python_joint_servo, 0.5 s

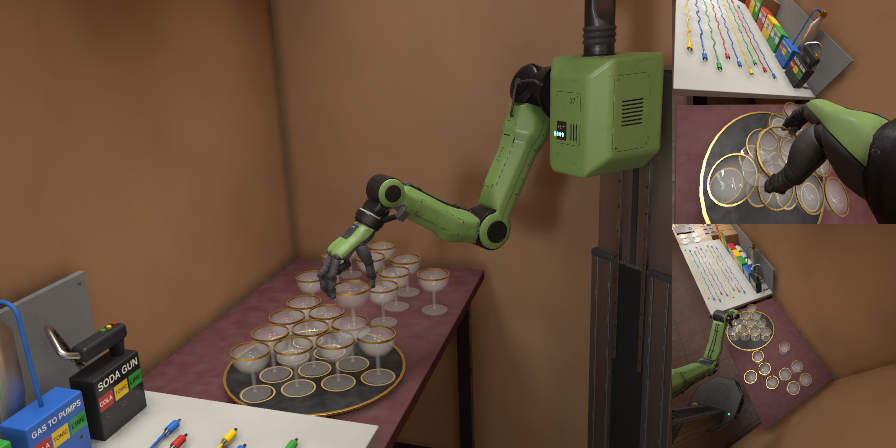R joints 22 -1 101 -86 0, 585 -144 216, 0 2 -100, 100 0 0, 81, tips 15 -1 124, 24 94 126, 6 95 125, -10 43 56. Torso joints 821. Base. Camera 1130 1192 774, -35 -90 -28, -92 38 -8
arm.servo_j([0.390, -0.020, 1.759, -1.502, 0.005])
arm.gripper.move(0.081)
arm.move_thumb(0.015, -0.001, 0.124)
arm.move_index(0.024, 0.094, 0.126)
arm.move_middle(0.006, 0.095, 0.125)
arm.move_ring(-0.010, 0.043, 0.056)
torso.move(0.821)
base.move(0.000, 0.000, 0.000)

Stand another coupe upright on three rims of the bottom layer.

arm.servo_j([0.396, -0.019, 1.767, -1.518, 0.005])
arm.gripper.move(0.088)
arm.move_thumb(0.015, -0.005, 0.124)
arm.move_index(0.024, 0.097, 0.126)
arm.move_middle(0.006, 0.099, 0.125)
arm.move_ring(-0.010, 0.042, 0.061)
